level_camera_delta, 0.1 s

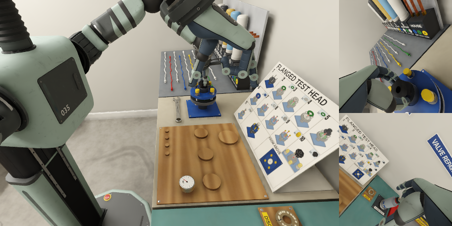R 80 146 278, -1 100 0, 99 1 -12, 61, tips 13 -11 103, 13 89 104, 5 37 62, -9 34 56. L 141 424 816, 6 100 -3, 1 -4 -100, 37, tips 13 -15 104, 20 -64 105, 5 -64 105, -8 -36 47. Base. Camera 573, -4 59 81, 100 6 0

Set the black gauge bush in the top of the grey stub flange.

R500500500500500500499t500500500i500499501m500500500r500500500 L500505500500500500486t502475493i499514497m499513496r500500500 B500500500
